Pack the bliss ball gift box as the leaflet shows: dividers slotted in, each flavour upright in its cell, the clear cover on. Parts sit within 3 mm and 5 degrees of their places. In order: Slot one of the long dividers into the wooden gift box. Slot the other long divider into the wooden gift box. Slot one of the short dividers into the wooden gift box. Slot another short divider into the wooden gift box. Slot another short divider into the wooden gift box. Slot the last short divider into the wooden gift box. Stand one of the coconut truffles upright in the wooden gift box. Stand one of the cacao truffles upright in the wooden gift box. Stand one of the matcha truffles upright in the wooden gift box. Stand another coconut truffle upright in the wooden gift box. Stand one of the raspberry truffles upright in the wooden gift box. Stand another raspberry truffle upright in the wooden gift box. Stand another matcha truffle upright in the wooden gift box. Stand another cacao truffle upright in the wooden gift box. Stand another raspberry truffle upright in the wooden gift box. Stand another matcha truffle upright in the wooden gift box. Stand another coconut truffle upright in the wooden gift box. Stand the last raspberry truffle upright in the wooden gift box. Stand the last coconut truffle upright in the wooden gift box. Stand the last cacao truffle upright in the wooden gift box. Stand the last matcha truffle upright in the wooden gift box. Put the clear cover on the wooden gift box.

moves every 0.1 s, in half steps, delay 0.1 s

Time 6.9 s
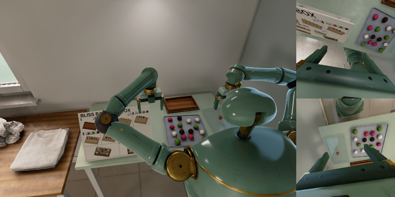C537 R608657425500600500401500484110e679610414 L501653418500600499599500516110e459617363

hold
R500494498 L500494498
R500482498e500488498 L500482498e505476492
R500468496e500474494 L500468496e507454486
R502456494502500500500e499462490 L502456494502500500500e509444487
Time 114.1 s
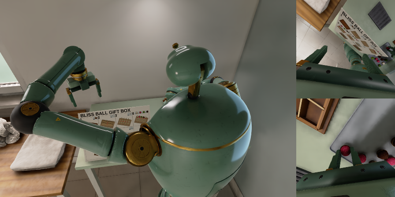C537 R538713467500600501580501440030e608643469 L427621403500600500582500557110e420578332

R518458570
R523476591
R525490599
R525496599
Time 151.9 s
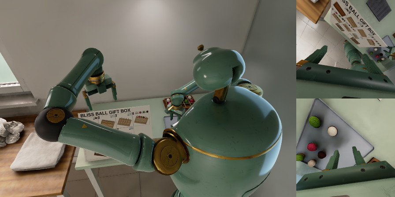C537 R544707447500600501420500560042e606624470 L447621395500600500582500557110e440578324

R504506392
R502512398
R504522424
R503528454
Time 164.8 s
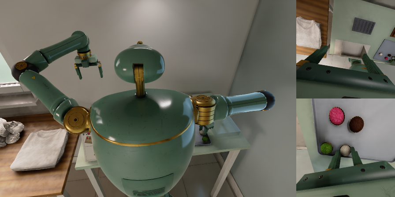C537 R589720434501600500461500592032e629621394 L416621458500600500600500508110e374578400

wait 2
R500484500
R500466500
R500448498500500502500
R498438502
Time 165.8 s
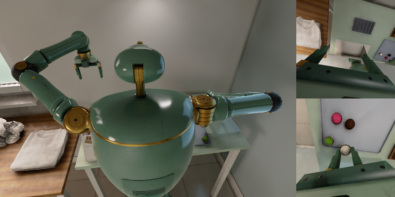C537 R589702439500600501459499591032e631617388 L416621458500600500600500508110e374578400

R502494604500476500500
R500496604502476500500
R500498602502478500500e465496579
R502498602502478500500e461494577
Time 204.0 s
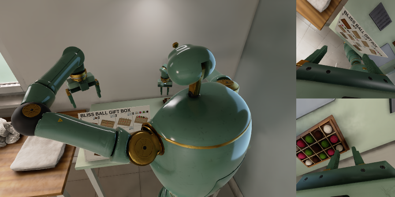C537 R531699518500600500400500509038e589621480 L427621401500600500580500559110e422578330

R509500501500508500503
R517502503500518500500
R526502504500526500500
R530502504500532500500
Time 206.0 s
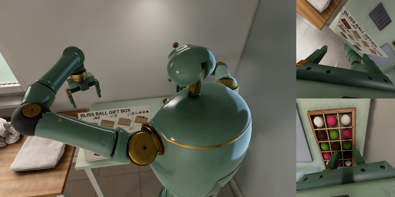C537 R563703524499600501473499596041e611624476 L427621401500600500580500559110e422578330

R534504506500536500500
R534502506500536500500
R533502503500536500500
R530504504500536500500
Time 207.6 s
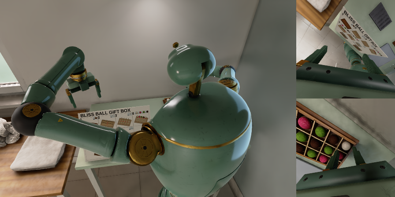C537 R588711529501600500561499580041e622627472 L427621401500600500580500559110e422578330

R501500498
hold
hold
hold
R497514501
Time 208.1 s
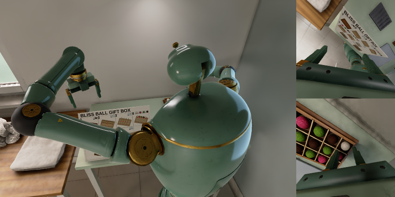C537 R588711529501600500560499580041e622627472 L427621401500600500580500559110e422578330

R496528500
R496528500
R498520499
R501510498
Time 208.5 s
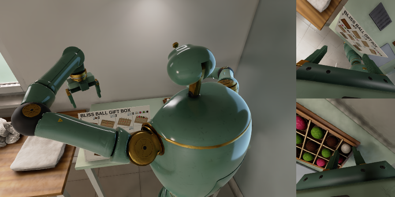C537 R587716529501600500560499580041e619630472 L427621401500600500580500559110e422578330

hold
hold
R500500500500500500487
hold
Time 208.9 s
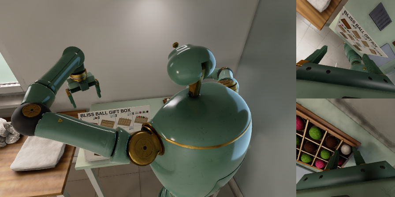C537 R587717529501600500560499580041e619630472 L427621401500600500580500559110e422578330

hold
hold
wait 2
R500500500499500502510
hold
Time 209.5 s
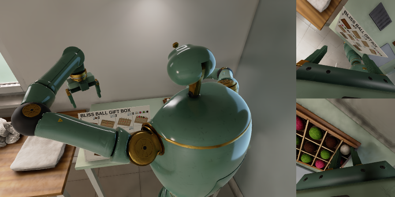C537 R587717529501600500560499580030e619630472 L427621401500600500580500559110e422578330

hold
hold
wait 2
R501482498503500499508
R500462500
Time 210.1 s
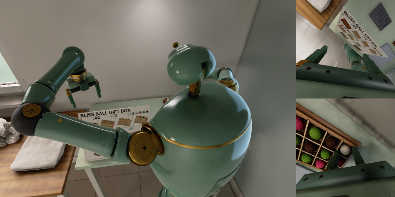C537 R587717529500600500560500580040e619631472 L427621401500600500580500559110e422578330

R500442500
R504434493
R518442469500508500500
R532456442500516500500
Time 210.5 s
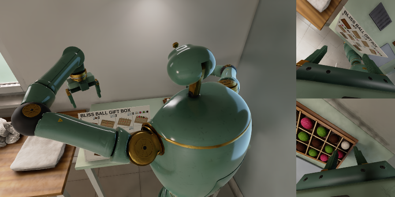C537 R587706529501600502560498580048e624625471 L427621401500600500580500559110e422578330

R545474424500524500500
R552490412497530501500
R554498406497532501500
R555500405498532499500
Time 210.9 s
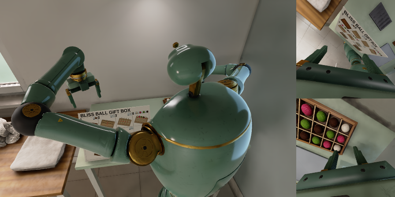C537 R596699513501600502573498568048e640619461 L427621401500600500580500559110e422578330

R556502403497532501500
R556502403497532501500
R556502403497532501500e551474423
R555502405498532499500e548476417
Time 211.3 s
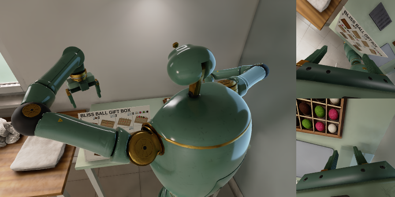C537 R608699493501600502587498549048e654613446 L427621401500600500580500559110e422578330

R554502406498532499500e537478419
R552502410497532501500
R545504422499530502500
R537506434500528500500
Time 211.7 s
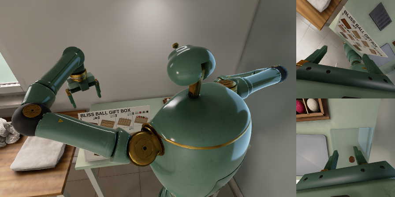C537 R620700472501600501596498526048e662607427 L427621401500600500580500559110e422579330

R532512447498516499500
R524516461e507498469
R512512477e506500483
R504504493500500500500
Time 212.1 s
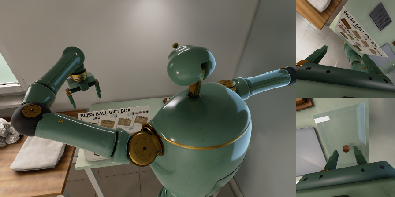C537 R627702460502600501599498514048e665604417 L427621401500600500580500559110e422578330

R501500498
hold
R500500500
R498512499
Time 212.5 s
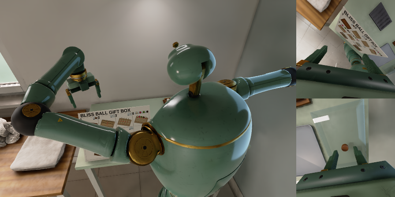C537 R627702459502600501599498514048e665604416 L427621401500600500580500559110e422578330

R499526497499500502500
R499534497
R498536499
R498530499499500502500
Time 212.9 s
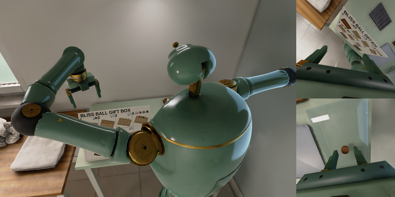C537 R627709459501600500599499514048e665606419 L427621401500600500580500559110e422578330

R500520500
hold
R501502498
R501500498500500500460
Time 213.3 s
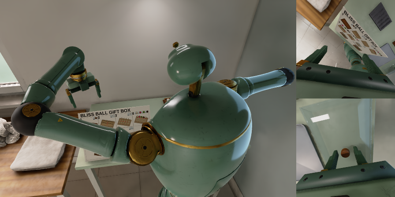C537 R627712459500600500599500514048e664608422 L427621401500600500580500559110e422578330

R500498500500500500460
R500498500500500500460
R500500500500500500490
R500500500500500500490
R500500500500500500490
hold
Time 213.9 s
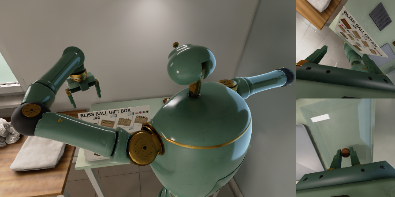C537 R627712459500600500599500514025e664608422 L427621401500600500580500559110e422578330

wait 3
R500482500
R500464500e506488474
R498446499502500501500e506482462
R499434502502502501500e505476461
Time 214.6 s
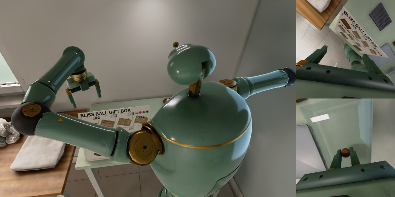C537 R627707459500600500599500514025e665607420 L427621401500600500580500559110e422578330

R498434520502508501500
R494446541502514501500
R495466555500524500500
R492484563501532498500
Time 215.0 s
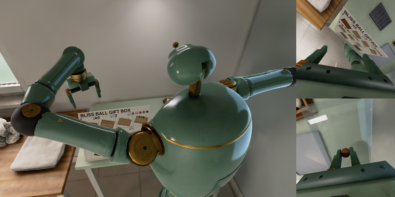C537 R626695465499600501600501506025e665603415 L427621401500600500580500559110e422578330

R491492569501534498500
R487496572502534501500
R476496572502536501500e485528556
R463498569501536498500e478530564
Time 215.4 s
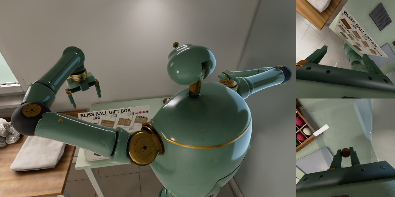C537 R624694480500600501598500478025e663607426 L427621401500600500580500559110e422578330

R456498562501534498500
R451498550500534500500
R450496540502534501500
R450496533502534501500
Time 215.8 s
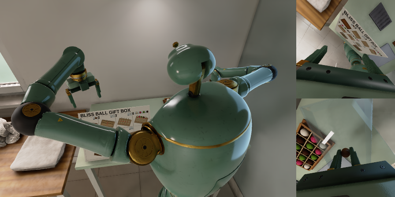C537 R614694493501600500588500452025e657612440 L427621401500600500580500559110e422578330

R447496531500534500500
R443496529500536500500
R437498527500534500500
R434498528500534500500
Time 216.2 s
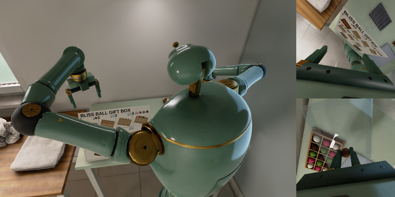C537 R602693500501600501571500430025e650615450 L427621401500600500580500559110e422578330

R431496526500534500500
R429496525502534501500
R429498525502534501500
R435498524500536500500
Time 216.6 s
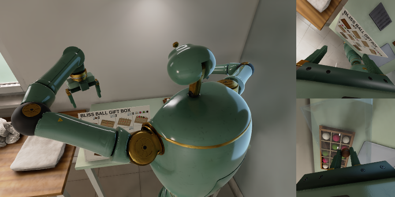C537 R586693506501600501550500413025e640618461 L427621401500600500580500559110e422578330

R444498520500534500500
R452500518500534500500
R452506518500530500500
R450512517502522501500
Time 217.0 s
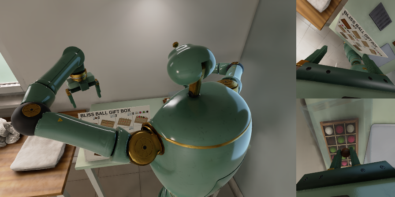C537 R574694511501600500524500403025e630620468 L427621401500600500580500559110e422578330

R459522515502512501500
R471528510e467510515
R486518503
R497504501
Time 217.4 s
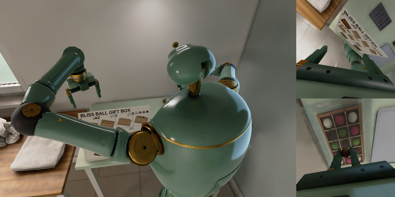C537 R566700514501600500516500401025e621623473 L427621401500600500580500559110e422578330

hold
hold
hold
R498502499
R498506499
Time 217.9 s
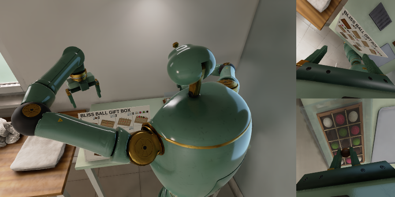C537 R566700514501600500517500401025e621624473 L427621401500600500580500559110e422578330

R498508499
R498508499
R498508499
R498508499
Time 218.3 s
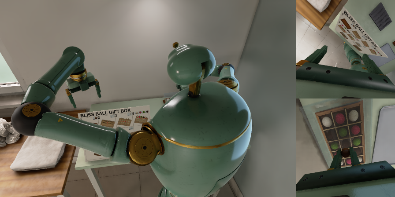C537 R565702514501600500517500401025e620624473 L427621401500600500580500559110e422578330

R498508499
R500508500
R501508498
R501508498
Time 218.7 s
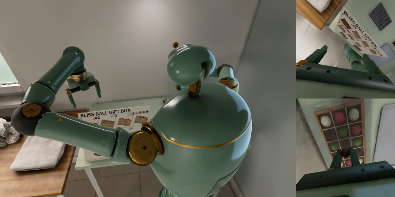C537 R565705514501600500517500401025e619626473 L427621401500600500580500559110e422578330

R501508498
R500508500
R500510500
R501510498
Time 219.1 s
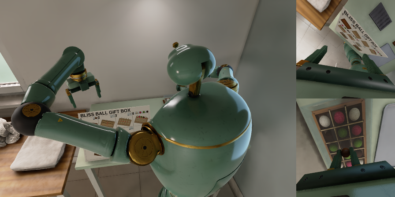C537 R565707514501600500517500401025e619627473 L427621401500600500580500559110e422578330

R501508498
R500506500
hold
R499500497
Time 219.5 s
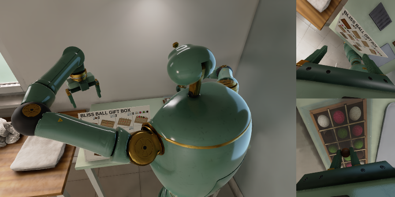C537 R565710514500600500517500401025e618628473 L427621401500600500580500559110e422578330

hold
hold
R500502500500500500525
hold
hold
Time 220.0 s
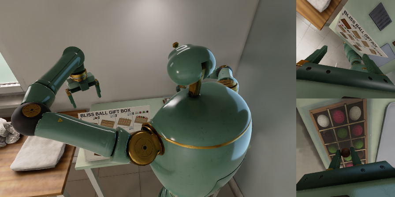C537 R565710514501600500516500401045e618628473 L427621401500600500580500559110e422578330

hold
R501494498500500500510
R501474498
R499448497499500502500
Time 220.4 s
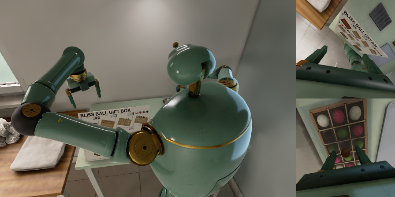C537 R565710514501600500517500401060e618628473 L427621401500600500580500559110e422578330

R498424485
R496410467
R494422440
R491444418
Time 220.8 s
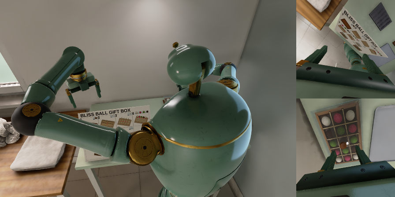C537 R564695511500600501516501401060e623622472 L427621401500600500580500559110e422578330

R490464424
R493478442
R495488469
R499496490
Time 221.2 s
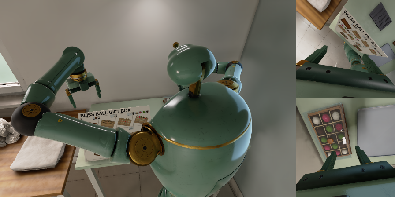C537 R562685496500600501516501401060e629619469 L427621401500600500580500559110e422578330

hold
hold
hold
hold
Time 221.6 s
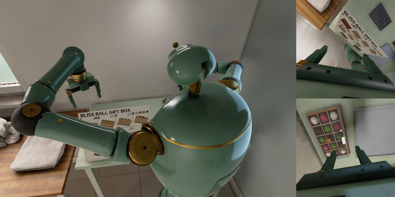C537 R562685494500600500516500401060e629619469 L427621401500600500580500559110e422578330

hold
hold
hold
hold
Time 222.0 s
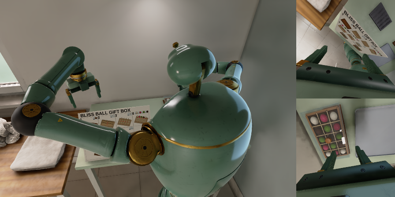C537 R562685494500600500516500401060e629619469 L427621401500600500580500559110e422578330

hold
hold
hold
hold
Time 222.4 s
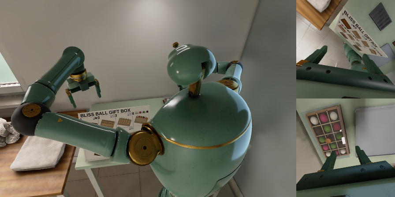C537 R562685494500600500516500401060e629619469 L427621401500600500580500559110e422578330

done
